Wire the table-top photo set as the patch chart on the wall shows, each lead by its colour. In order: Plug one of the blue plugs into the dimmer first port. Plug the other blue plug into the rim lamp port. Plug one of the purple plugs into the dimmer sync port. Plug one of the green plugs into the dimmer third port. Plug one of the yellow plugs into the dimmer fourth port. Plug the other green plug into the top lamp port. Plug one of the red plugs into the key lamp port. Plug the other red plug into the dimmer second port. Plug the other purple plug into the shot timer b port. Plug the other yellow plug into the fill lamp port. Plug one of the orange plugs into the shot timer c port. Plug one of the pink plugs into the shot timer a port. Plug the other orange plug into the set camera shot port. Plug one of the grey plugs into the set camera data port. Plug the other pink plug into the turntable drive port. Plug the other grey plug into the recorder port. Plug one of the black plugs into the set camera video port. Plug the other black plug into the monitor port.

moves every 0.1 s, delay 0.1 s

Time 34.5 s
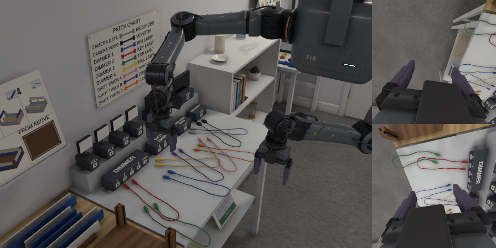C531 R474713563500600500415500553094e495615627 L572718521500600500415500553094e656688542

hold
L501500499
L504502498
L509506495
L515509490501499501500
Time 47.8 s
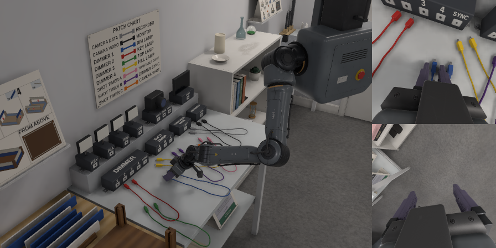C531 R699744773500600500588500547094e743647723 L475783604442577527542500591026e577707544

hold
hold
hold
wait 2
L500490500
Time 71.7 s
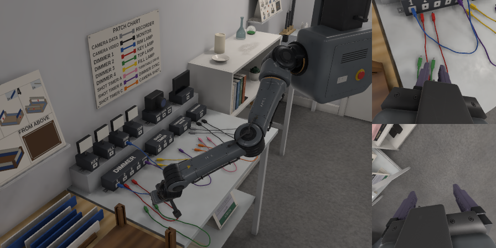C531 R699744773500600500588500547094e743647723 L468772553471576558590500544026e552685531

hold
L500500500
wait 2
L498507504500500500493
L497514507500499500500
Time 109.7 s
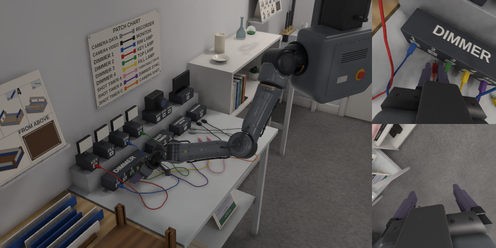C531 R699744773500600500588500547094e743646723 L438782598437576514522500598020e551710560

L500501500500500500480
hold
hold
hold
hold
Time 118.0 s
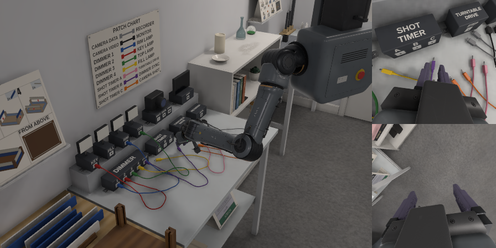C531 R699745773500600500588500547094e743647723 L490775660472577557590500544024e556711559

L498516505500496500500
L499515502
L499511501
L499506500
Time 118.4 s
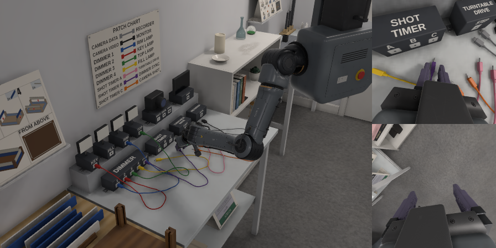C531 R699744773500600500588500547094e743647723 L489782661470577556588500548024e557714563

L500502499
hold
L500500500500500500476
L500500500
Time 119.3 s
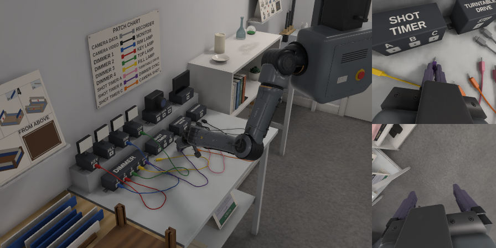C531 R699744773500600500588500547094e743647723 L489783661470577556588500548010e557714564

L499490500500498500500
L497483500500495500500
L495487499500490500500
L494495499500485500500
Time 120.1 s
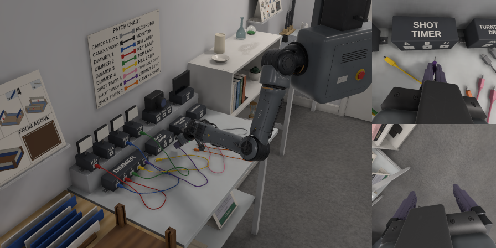C531 R699744773500600500588500547094e743647723 L485778660453577544568500573010e564717566

L493500499500486501500
L493501501500490501500
L492502503500495500500
L492502504
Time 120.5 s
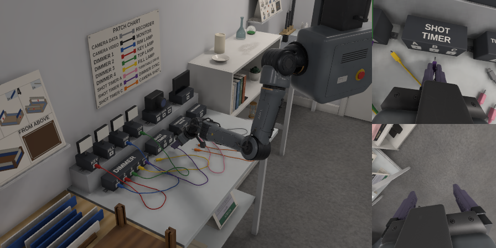C531 R699744773500600500588500547094e743647723 L482778660446577534554500584010e566719570

L494501503
hold
hold
hold
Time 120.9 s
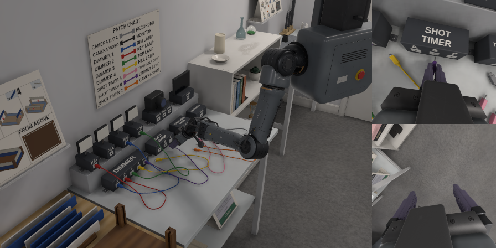C531 R699744773500600500588500547094e743647723 L480778661446577534553500585010e564719572

L496500500500499500500
L493500500
L491500502
L490500505
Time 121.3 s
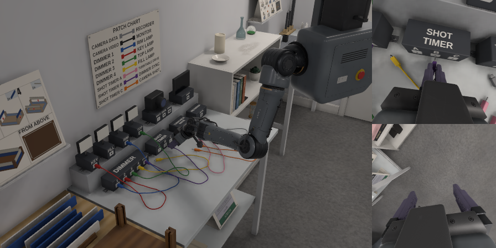C531 R699744773500600500588500547094e743647723 L478778661445577534553500585010e564719573

L490499506
L489498507501500501500
L487496508502500502500
L485494509
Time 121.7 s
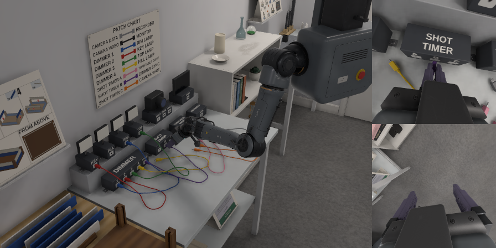C531 R699745772500600500588500547094e743647723 L475779663446577534553500585010e561720576

L485494508502499503500
hold
L492496504502500502500
L495497502501500501500
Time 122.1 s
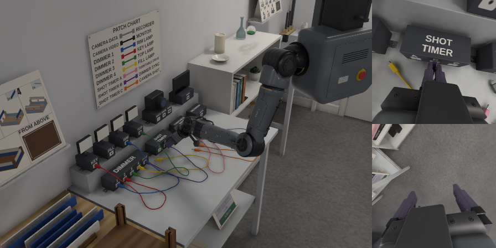C531 R700745772500600500588500547094e743647723 L474779663446577533552500585010e560720577

L496498502500500501500
hold
hold
L498499501
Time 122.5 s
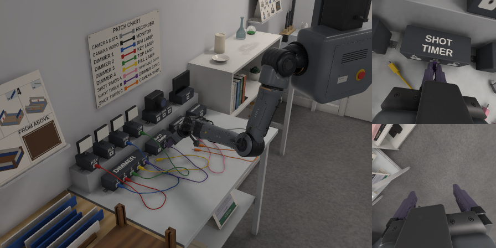C531 R699744773500600500588500547094e743647723 L474779663446577533553500585010e561720577

L499499500501500501513
L500499500
hold
hold
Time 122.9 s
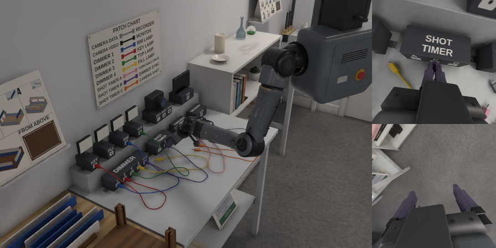C531 R699744773500600500588500547094e743647723 L474779663446577534553500585014e561720576

hold
hold
L500499500
L501489499
L503477498
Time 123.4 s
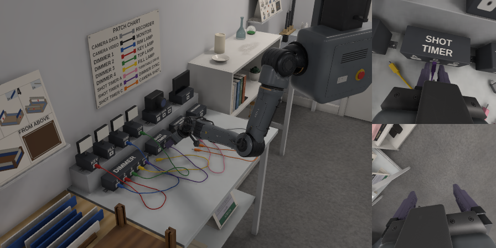C531 R699744773500600500588500547094e743647723 L474778663445577534553500585023e561720576

L504464497e502498491
L505454497
L504449496500499500500
L504452495500497500477
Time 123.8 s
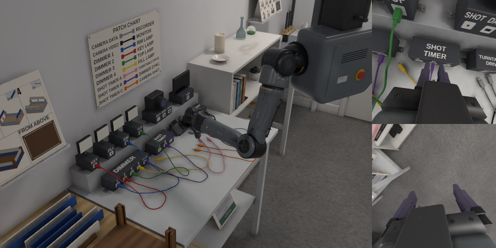C531 R699744773500600500588500547094e743647723 L476763662445576534553500585023e563719573

L500470493500491500500
L496489490500484500500
L493499488500482500500
L492503487500482500500
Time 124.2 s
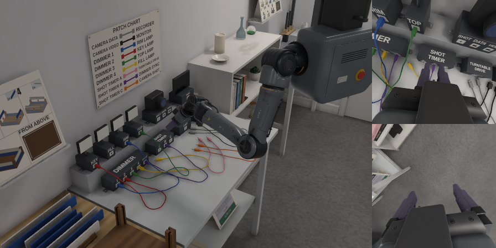C531 R699744773500600500588500547094e743647723 L476749659441576526541500591023e562719572

L493504488500481500500
L494504488499481500500
L493504488499482500500
L493504488500482500500
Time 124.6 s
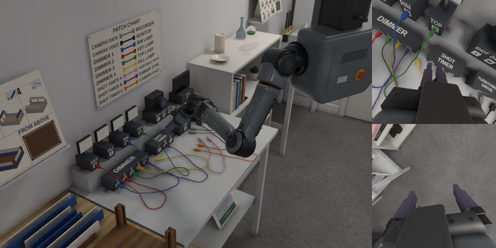C531 R699744773500600500588500547094e743647723 L473751653436576508513500599006e549712568

L494504488500481500500
L495504488500481500500
L495508489500483500500
L495514490500485499500
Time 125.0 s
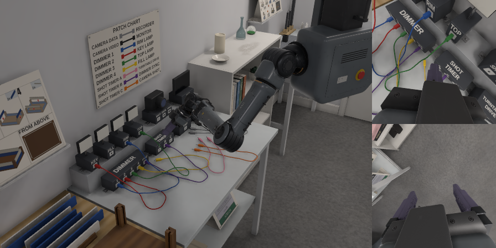C531 R699744773500600500588500547094e743647723 L471752649436576492488500599000e538706570

L498524494500490499500
L500533498500496500500
L501537499
L500537500500500500500e508508508
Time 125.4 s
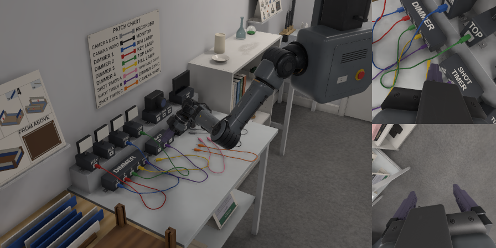C531 R699744773500600500588500547094e743647723 L469763645439577480469500595000e537708575

L500534500
L498528499
L496517494
L492506489
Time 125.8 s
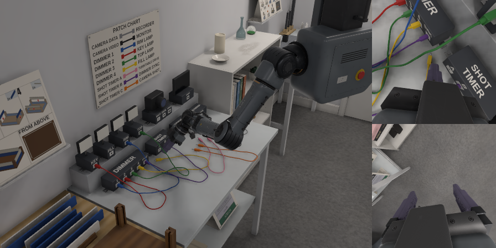C531 R699744773500600500588500547094e743647723 L469776645439576480469500595000e540711579

L489501487
L490500489500500500526
L494500494
hold
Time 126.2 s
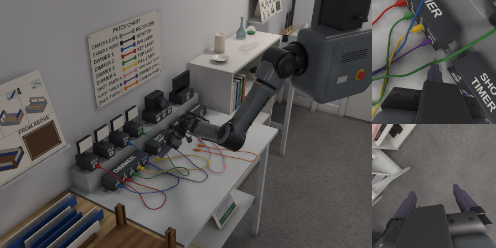C531 R699744773500600500588500547094e743647723 L465779640439577480469500595000e542712577

hold
hold
hold
hold
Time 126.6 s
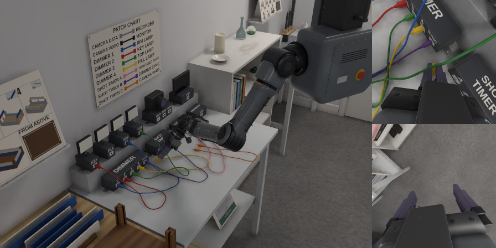C531 R699744773500600500588500547094e743647723 L464779639439577480469500595020e542712577

hold
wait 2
L500503500
L500506500
L501507501500501500500
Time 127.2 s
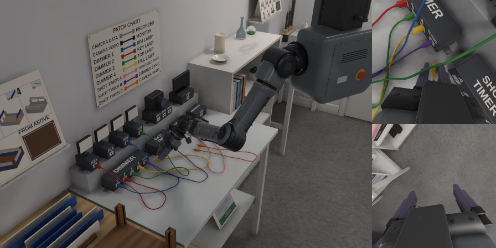C531 R699744773500600500588500547094e743647723 L464780639439577480469500595026e542712577

L501507501
hold
hold
L499500500500500500474
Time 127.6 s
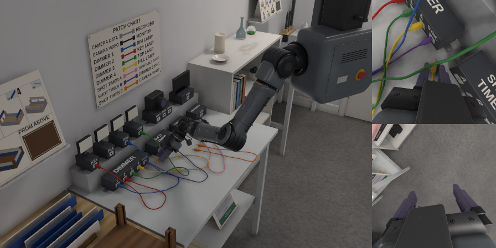C531 R699744773500600500588500547094e743647723 L464783639439577481470500595026e543712578

hold
hold
hold
hold
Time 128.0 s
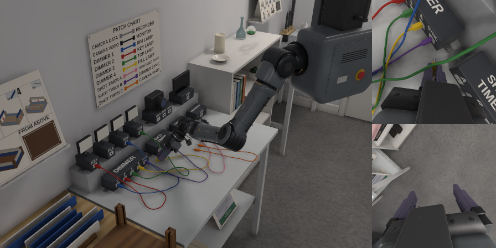C531 R699744773500600500588500547094e743647723 L464783639439577481470500595011e543712578

hold
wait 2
L509499503
L518498505
L523498506
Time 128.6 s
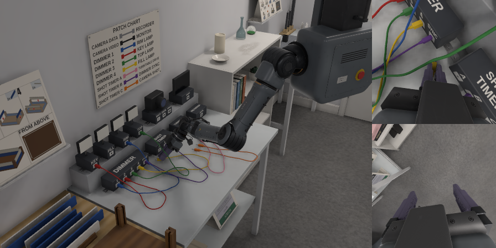C531 R699744773500600500588500547094e743647723 L467782640439577481470500595011e543712578

L522496507
L515484505
L506470502
L501458500
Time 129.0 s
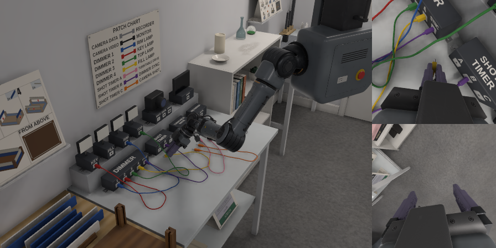C531 R699744773500600500588500547094e743647723 L475777643439576481470500595011e541711575

L499452500
L496452497500501500500
L490455493500504500500
L480470485499510500500
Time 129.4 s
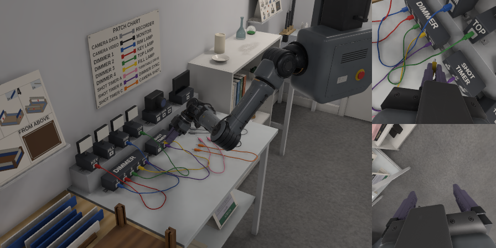C531 R699744773500600500588500547094e743647723 L474756642438577482472499596011e536705570

L470486478500515500500
L466495473500517500500e557531498
L465498471500518501500e554529512
L464498470500518501500e543525526
